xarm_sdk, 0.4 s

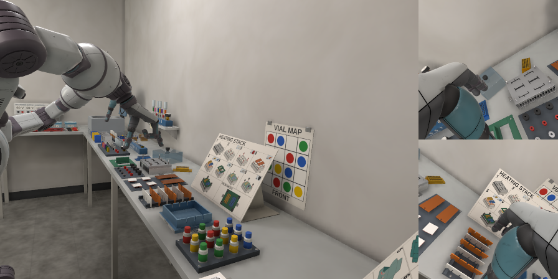R 658 -220 246, 0 0 -100, 100 0 0, 85, tips 21 -14 152, 22 129 153, 8 54 93. L 716 339 287, 0 0 -100, -100 0 0, 119, tips 22 14 152, 30 -130 154, 6 -130 154. Base. Camera 268 -1270 458, 55 82 -16, 84 -55 5
right.set_servo_cartesian([657.9, -219.6, 246.3, 180.0, 0.0, 90.0])
right.set_gripper_position(609)
right.move_thumb(21.4, -13.8, 151.8)
right.move_index(21.6, 129.5, 152.5)
right.move_middle(8.2, 54.3, 92.9)
left.set_servo_cartesian([715.6, 338.7, 287.5, 180.0, 0.0, -90.0])
left.set_gripper_position(850)
left.move_thumb(21.5, 13.7, 151.9)
left.move_index(29.9, -129.6, 153.6)
left.move_middle(5.8, -130.1, 154.5)
base.move(0.0, 0.0, 0.0)

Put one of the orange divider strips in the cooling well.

right.set_servo_cartesian([667.1, -222.1, 242.1, 180.0, 0.0, 89.5])
right.set_gripper_position(510)
right.move_thumb(21.5, -5.5, 152.9)
right.move_index(21.6, 113.7, 154.1)
right.move_middle(8.2, 54.2, 92.6)
left.set_servo_cartesian([715.5, 338.7, 287.3, 179.9, 0.0, -90.0])
base.move(-0.1, -0.2, 0.0)
